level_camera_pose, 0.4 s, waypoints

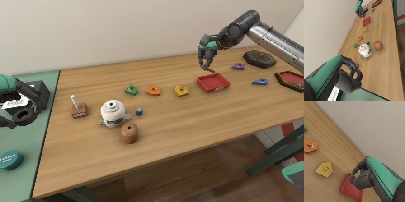R 233 322 518, 14 99 4, -34 1 94, 0, tips 15 36 124, 16 58 126, 7 45 63, -10 42 56, -22 41 51. L -296 280 206, 1 100 0, -54 1 -84, 37, tips 16 -21 125, 24 -72 125, 6 -73 125, -10 -43 55, -22 -42 50. Base. Head -17 39. Camera 1284, 3 73 69, 100 -4 0
R558580379514599504466501594000t500500500i500500500m500500500r500500500l500500500 L426570301501600500446501416037t500500500i500500500m500500500r500500500l500500500 B500500500 E500500

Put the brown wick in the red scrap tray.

R575594388525597508466500594000t501512496i502488496l501499501 L426570301501600500446501416022t500490498i500504499m500506499l501501501
